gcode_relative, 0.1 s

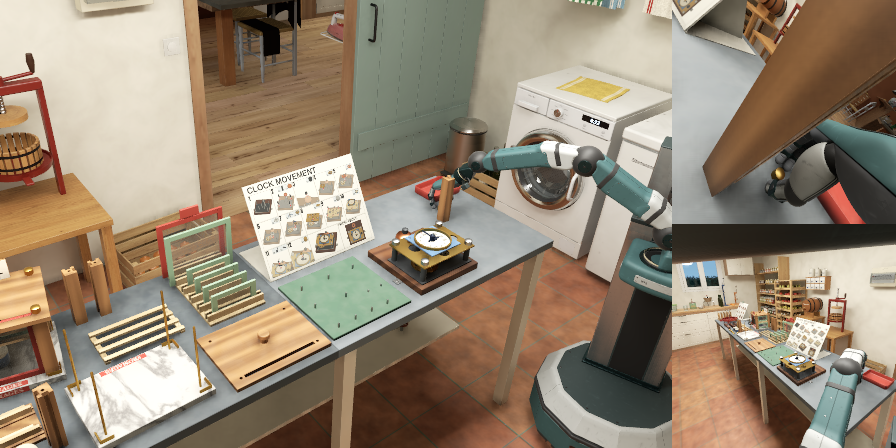R 124 -751 16, 2 0 -100, 4 -100 0, 24, tips 16 27 124, 21 67 126, 4 66 125. Base. Camera 2038 14 1186, -72 -46 -53, -55 83 3

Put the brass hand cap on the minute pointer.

G91 G1 X0.0 Y0.0 Z0.0 A0.0 B0.0 C0.0 S16.5
M100 (thumb) 0.1 1.5 0.0
M100 (index) 0.0 -2.1 0.1
M100 (middle) 0.0 -2.1 0.1
